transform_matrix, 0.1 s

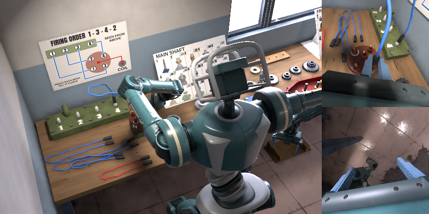R 137 -431 695, 0 0 -100, -70 -71 0, 110. L 505 183 893, 30 75 -59, 93 -37 0, 16. Base. Camera -785 543 2211, 67 -24 -70, -37 -93 -3
right matrix: 0.714 -0.700 0.000 0.137 -0.700 -0.714 0.001 -0.431 -0.001 0.000 -1.000 0.695; gripper: 0.110
left matrix: 0.218 0.930 0.298 0.505 0.551 -0.369 0.749 0.183 0.806 0.001 -0.592 0.893; gripper: 0.016
base: 0.000 0.000 0.000

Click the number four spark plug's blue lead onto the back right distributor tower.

right matrix: 0.714 -0.700 -0.002 0.137 -0.700 -0.714 0.000 -0.431 -0.002 0.001 -1.000 0.695
left matrix: 0.233 0.928 0.291 0.504 0.563 -0.373 0.738 0.182 0.793 -0.008 -0.609 0.880; gripper: 0.000
